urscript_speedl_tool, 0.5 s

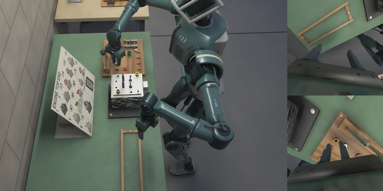R -152 1317 1284, 0 100 -1, -79 0 61, 26. L 26 1170 727, 0 100 1, 61 -1 79, 82. Base. Camera 1382, 1 79 62, 100 -1 0

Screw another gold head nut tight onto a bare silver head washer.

speedl(in_tool([-0.005, 0.006, 0.033, -0.02, 0.00, -0.01]), a=5) # right
rq_move(194) # right
speedl(in_tool([0.000, 0.000, 0.000, 0.00, 0.00, 0.00]), a=5) # left
rq_move(65) # left
set_base([0.000, 0.000, 0.000])
